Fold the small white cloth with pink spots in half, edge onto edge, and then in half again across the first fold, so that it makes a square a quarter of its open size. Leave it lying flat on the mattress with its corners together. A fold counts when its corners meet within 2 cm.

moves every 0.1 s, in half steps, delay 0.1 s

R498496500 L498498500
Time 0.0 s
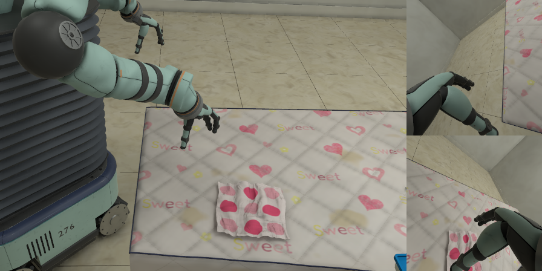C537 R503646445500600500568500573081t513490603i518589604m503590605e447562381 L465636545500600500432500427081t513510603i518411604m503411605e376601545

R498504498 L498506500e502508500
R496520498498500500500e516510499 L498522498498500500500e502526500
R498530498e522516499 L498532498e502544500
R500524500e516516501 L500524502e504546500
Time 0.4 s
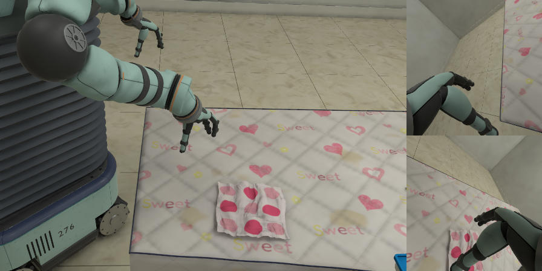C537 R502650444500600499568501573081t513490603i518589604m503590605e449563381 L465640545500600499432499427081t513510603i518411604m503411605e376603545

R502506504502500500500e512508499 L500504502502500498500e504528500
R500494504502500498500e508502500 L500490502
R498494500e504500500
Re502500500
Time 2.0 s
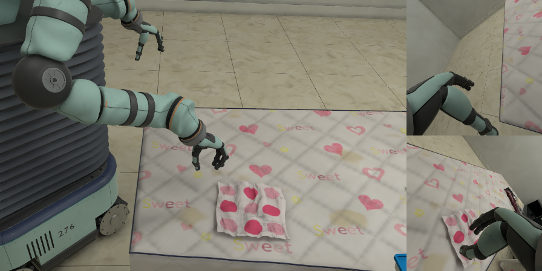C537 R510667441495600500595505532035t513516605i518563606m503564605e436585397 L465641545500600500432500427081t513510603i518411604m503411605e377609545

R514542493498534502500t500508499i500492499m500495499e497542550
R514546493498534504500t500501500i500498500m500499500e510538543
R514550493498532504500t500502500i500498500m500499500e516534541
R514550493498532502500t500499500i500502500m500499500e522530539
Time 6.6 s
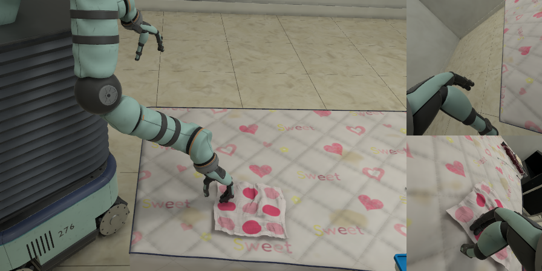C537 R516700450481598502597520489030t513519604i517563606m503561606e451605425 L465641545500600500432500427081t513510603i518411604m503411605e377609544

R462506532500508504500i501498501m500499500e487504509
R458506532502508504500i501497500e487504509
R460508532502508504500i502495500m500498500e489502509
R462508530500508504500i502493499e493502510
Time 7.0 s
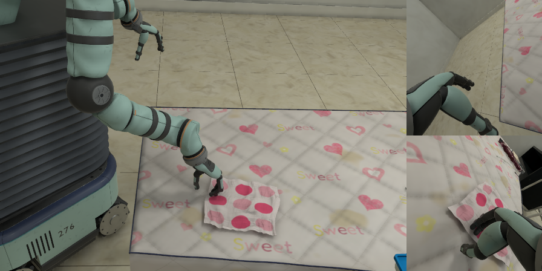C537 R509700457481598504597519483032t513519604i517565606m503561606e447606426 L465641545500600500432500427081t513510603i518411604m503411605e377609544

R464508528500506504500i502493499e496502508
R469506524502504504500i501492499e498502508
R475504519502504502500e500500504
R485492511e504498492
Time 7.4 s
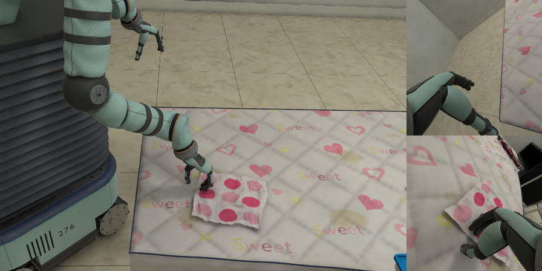C537 R503700462481598504596520479028t513519604i519559605m503560605e445606427 L465641545500600500432500427081t513510603i518411604m503411605e377609544

R492478504i500497500e509494478
R498468502i499501500e513490473
R500468500i499503500e513490475
R498480500500500502500e509494484
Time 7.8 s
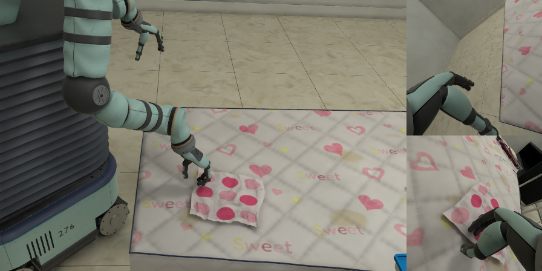C537 R502696463480598505595520478027t513519604i518556605m503560606e446604423 L465641545500600500432500427081t513510603i518411604m503411605e377609544

hold
Ri500501500
hold
R504496498
R525492489500500496500
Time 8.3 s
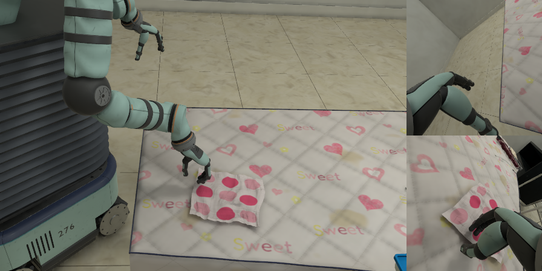C537 R502694463479598505595521478028t513519604i518559605m503560606e447604420 L465641545500600500432500427081t513510603i518411604m503411605e377609544

R545488480498500492500
R557488477499500490500
R561490477499500490500
R563492475497500490500
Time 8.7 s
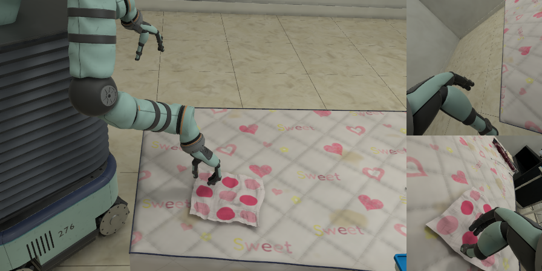C537 R511693459484599504596516478028t513519604i518559605m503560606e451603419 L465641545500600500432500427081t513510603i518411604m503411605e377609544

R563496475497500490500e544498500
R563496475497500490500
R565496475499500490500
R564496473499500490500
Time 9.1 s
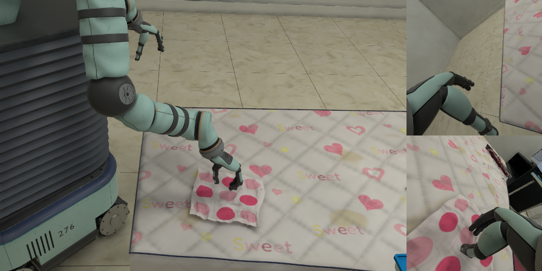C537 R525693454491600502597509478028t513519604i518559605m503560606e460603419 L465641545500600500432500427081t513510603i518411604m503411605e377609544

R563496475497500490500
R563496475497500490500
R559496475499500490500
R537496486498500492500
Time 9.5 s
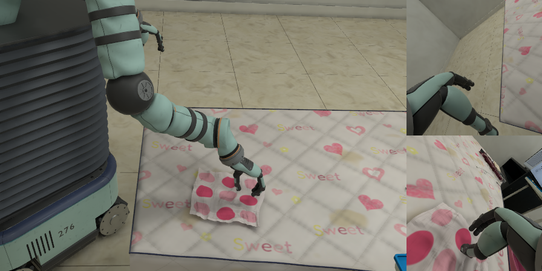C537 R540693448498600500597502478028t513519604i518559605m503560606e469602421 L465641545500600500432500427081t513510603i518411604m503411605e376609544

hold
R500494500
hold
R498498500
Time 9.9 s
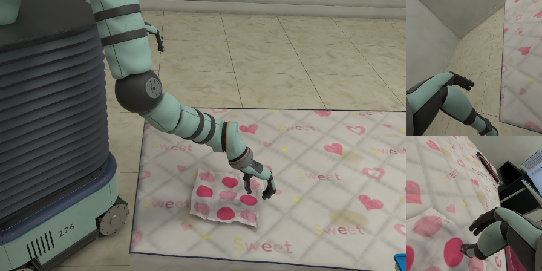C537 R545693447502600500597498478028t513519604i518559605m503560606e471602422 L465641545500600500432500427081t513510603i518411604m503411605e376609544

R502510504500498500500
R508520506500496500500
R506522504500496500500
R502518502
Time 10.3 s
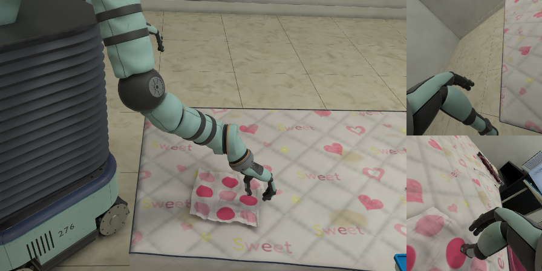C537 R546695447502600500598498479028t513519604i518559605m503560606e473603425 L465641545500600500432500427081t513510603i518411604m503411605e376609544

R502514502
R500514500
R500514500
R498512500
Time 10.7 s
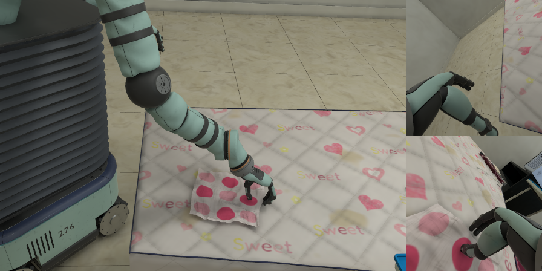C537 R546700448502600500598498480028t513519604i518559605m503560606e476604429 L465641545500600500432500427081t513510603i518411604m503411605e376609544

R498504500
R498504500
Rm500499499
hold
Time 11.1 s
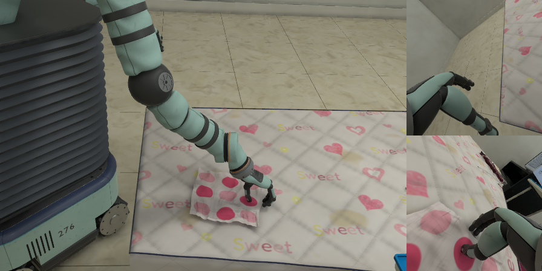C537 R546701448501600500598499480028t512519604i518559605m503560606e477604431 L465641545500600500432500427081t513510603i518411604m503411605e376609544

Rt501502501i500498500m500497500
R496504498t501504500i500495500m500496500
R494504500m500496500
R492504500t501500500i500495500m500495500
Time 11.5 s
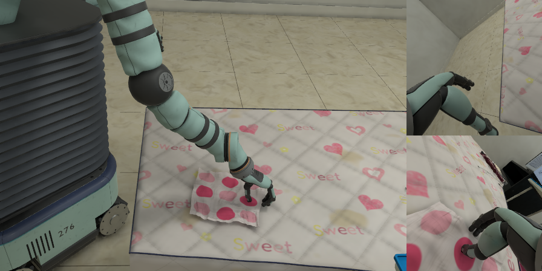C537 R546701448501600500598499480025t511520604i518558605m503557605e477604431 L465641545500600500432500427081t513510603i518411604m503411605e377609544

R492504500i500495500m500495500
R490504499m500495500
R490504499i500493500m500495500
R488504499i500492499m500495500
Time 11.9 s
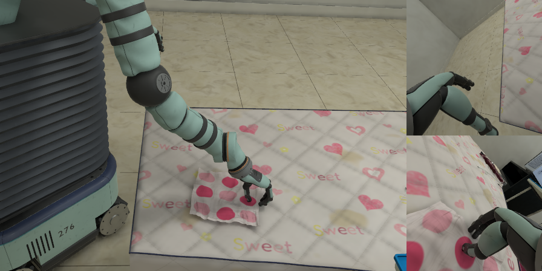C537 R545701448502600500598498480020t512521604i518556606m503552605e476604431 L465641545500600500432500427081t513510603i518411604m503411605e377609544

R488504501i500491499m500495500
R488506501i499490499m500495500
R490504501i499492499m500495500
Ri499490499m500495500
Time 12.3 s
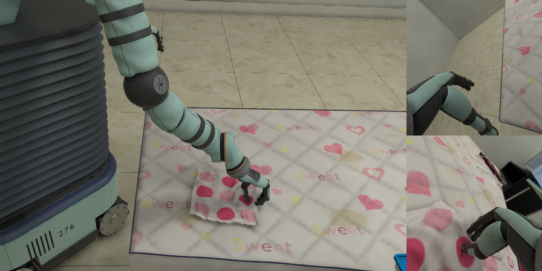C537 R544701448502600500598498480015t512521604i518552607m503546605e474604431 L465641545500600500432500427081t513510603i518411604m503411605e377609544

R492506500i500489498m500494500
Ri500489497m500494499
Rt501506499m500498498
Rt501516496i498488495m501496497
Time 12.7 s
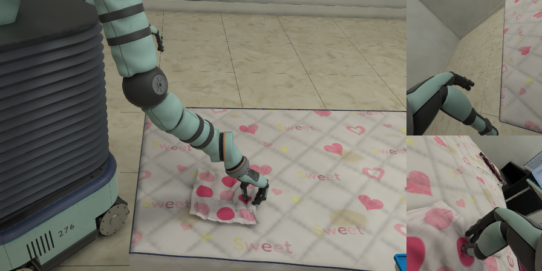C537 R544701448502600500598498480008t512521604i518544606m503540605e474604430 L465641545500600500432500427081t513510603i518411604m503411605e377609544

R496502500t503524492i498486493m501494496
R494494500498500496500t503525491i498486493m501493496e496500496
R490484499499500490500
R486478501497500484500t503523491i498486492m500493497
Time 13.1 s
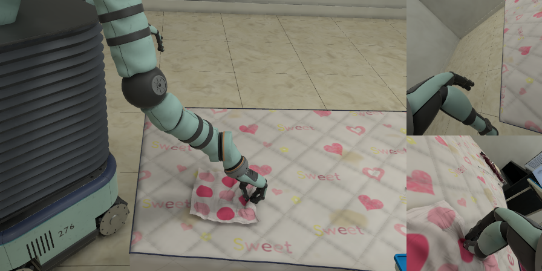C537 R543701449502600499598498480000t512527603i517537604m504538604e473604430 L465641545500600500432500427081t513510603i518411604m503411605e376609544

R482478503497500482500t503524490i497484491m502492497
R486486503497500488500
R494494500498500494500t503525490
hold
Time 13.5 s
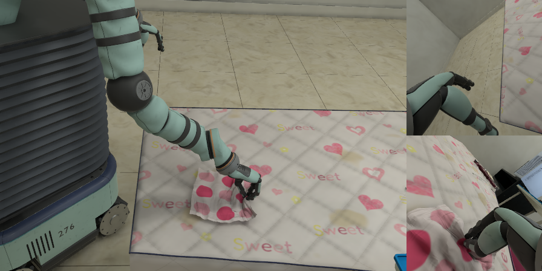C537 R540698449513599497597487480000t513528603i518537604m503536604e466606428 L465641545500600500432500427081t513510603i518411604m503411605e377609544

hold
R492484502498500492500t503525489
R486472503497500486500
R478472505495500480500
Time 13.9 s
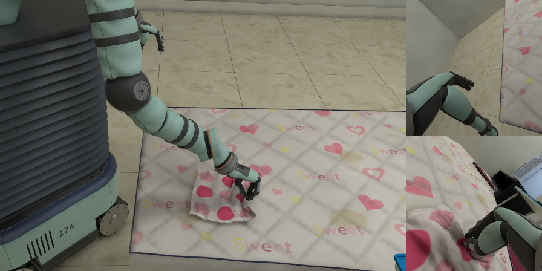C537 R540697449516599497597484480000t513529604i518538604m503537605e464606428 L465641545500600500432500427081t513510603i518411604m503411605e377609544

R470478504495500474500
R464486506496500472500
R466492508495500474500
R478496505497500484500
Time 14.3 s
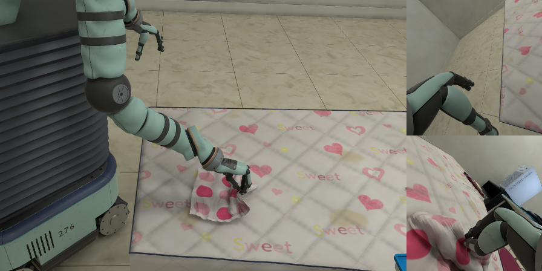C537 R534693450533594493592467481000t513529604i518538604m503537605e454607428 L465641545500600500432500427081t513510603i518411604m503411605e376609544

R492496502498500494500
hold
hold
R480500503499500490500
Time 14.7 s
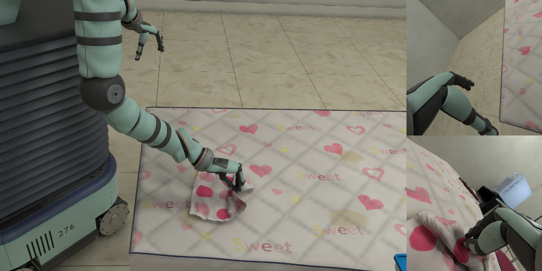C537 R532692451539592492590460482000t513529604i518538604m503537605e452607429 L465641545500600500432500427081t513510603i518411604m503411605e377609544

R462504506495500480500
R456506508495498478500
R455506510497498482500
R455508510499496486500
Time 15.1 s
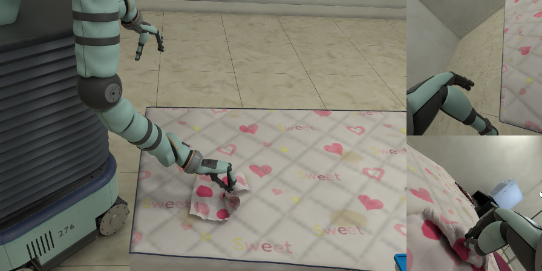C537 R526693452550586490585449483000t513529604i518538604m503537605e450608433 L465641545500600500432500427081t513510603i518411604m503411605e377609544

R457510510499496490500
R460510508
R462508506498498498500
R466508506500498500500
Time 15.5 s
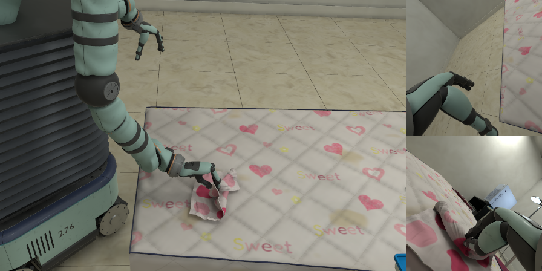C537 R517696454556582490581443486000t513529604i518538604m503537605e448609437 L465641545500600500432500427081t513510603i518411604m503411605e377609544

R472508506
R484502503
hold
hold
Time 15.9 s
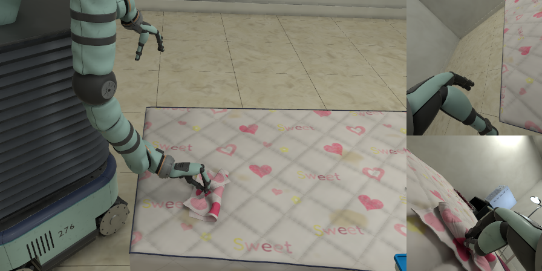C537 R511698455556582491581443486000t513529604i518538604m503537605e446609439 L465641545500600500432500427081t513510603i518411604m503411605e377609544

hold
R506496496
R512496493
R516494493
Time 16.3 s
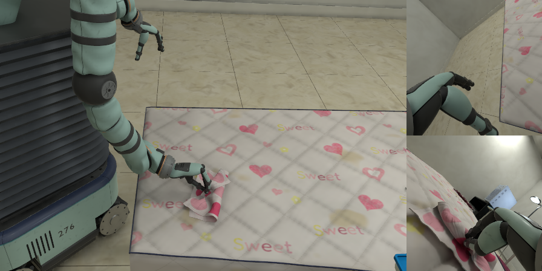C537 R512698454556582491581443486000t513529604i518538604m503537605e446609438 L465641545500600500432500427081t513510603i518411604m503411605e377609544

R514494493
R508494496
hold
hold
